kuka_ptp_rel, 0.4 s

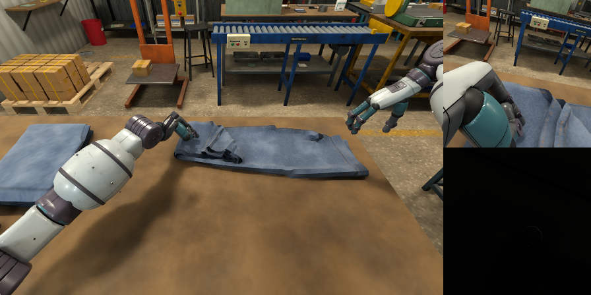R joints 85 44 -25 56 86 -108 -86, 790 -503 150, -1 0 -100, -1 100 0, 90, tips 21 3 153, 30 113 155, 6 113 155. L joints 66 34 -41 92 38 -48 71, 879 107 43, 20 -65 -73, -95 -30 0, 0, tips 30 -54 100, 26 -59 153, 9 -54 93. Torso joints 432. Base. Head 0 43. Camera 221 0 591, 73 0 -68, 0 -100 0

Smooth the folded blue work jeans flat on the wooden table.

R: PTP_REL {A1 0.06, A2 -0.03, A3 -0.02, A4 -0.10, A5 -0.02, A6 -0.01, A7 -0.05}
R: GRIP(89.8)
L: PTP_REL {A1 -3.86, A2 2.71, A3 0.55, A4 6.18, A5 -2.45, A6 -0.63, A7 3.44}
